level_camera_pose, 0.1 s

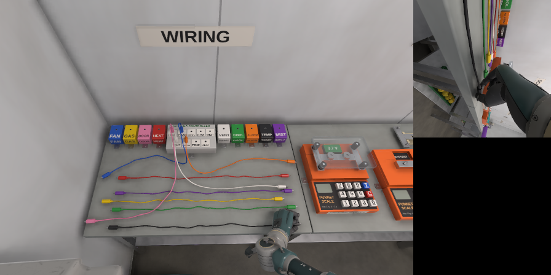R 328 898 209, 79 61 6, -7 0 100, 4, tips 15 34 125, 15 62 126, 7 44 74, -10 40 66, -21 39 60. Base. Camera 910, 1 84 54, 100 -1 0
R582724302579561506493500600004t500500500i500500500m500500500r500500500l500500500 B500500500

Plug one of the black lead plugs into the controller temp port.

R582725302579562506493500600000t500506498i501492497
